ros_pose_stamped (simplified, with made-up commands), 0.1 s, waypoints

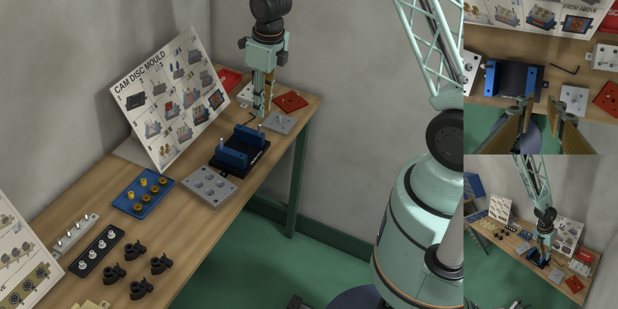R 601 -162 144, 1 2 -100, 0 -100 -2, 30. Camera 54 994 1122, 36 -64 -68, -87 -50 1
pose: {position: {x: 0.6012, y: -0.1623, z: 0.1442}, orientation: {x: -1.000, y: -0.002, z: -0.005, w: 0.010}}
gripper: {position: 0.0296}

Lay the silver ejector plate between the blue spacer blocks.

pose: {position: {x: 0.5846, y: -0.2606, z: 0.0964}, orientation: {x: -1.000, y: 0.000, z: -0.002, w: 0.002}}
